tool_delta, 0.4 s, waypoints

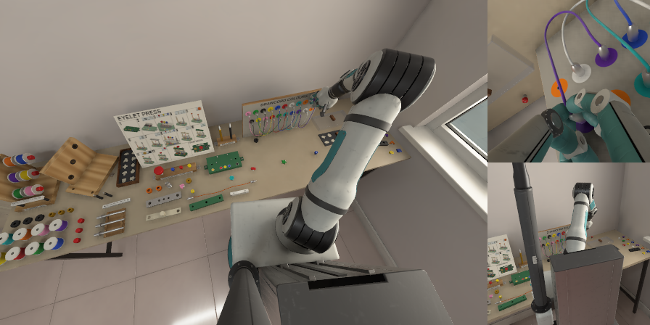R 398 638 714, -12 88 45, -23 -47 85, 33, tips 0 28 100, 7 0 143, 13 21 150, -13 16 146, -7 0 144. Base. Camera 837, 0 88 48, 100 0 0

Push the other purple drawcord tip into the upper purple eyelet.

R499509502491500500499t500500501i483503488m497502500r501501502l518503487 B500500500
